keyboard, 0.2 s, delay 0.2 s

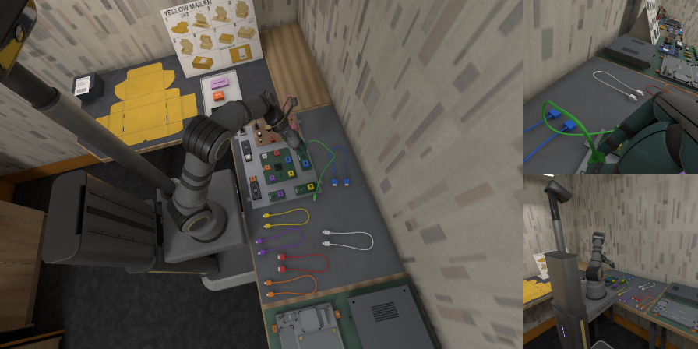R 60 769 434, 50 86 9, 21 -2 -98, 4, tips 13 25 104, 13 46 106, 5 38 53. Base. Camera 903, -11 91 39, 99 12 0

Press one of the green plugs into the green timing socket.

> a3 f23 w12 i1 l5 x4
